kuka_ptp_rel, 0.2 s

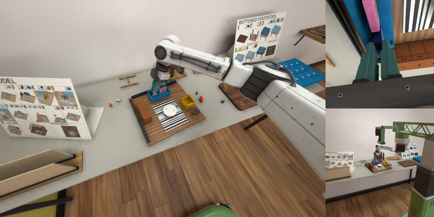R joints 38 69 -85 86 84 -80 -51, 918 66 102, -3 35 -94, -99 -11 -1, 11. Torso joints 412. Base. Head -20 57. Camera 508 171 559, 51 -18 -84, -34 -94 0

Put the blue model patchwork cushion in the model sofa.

PTP_REL {A1 -0.09, A2 -0.27, A3 -0.13, A4 -0.32, A5 -0.22, A6 0.21, A7 -0.24}
GRIP(6.1)
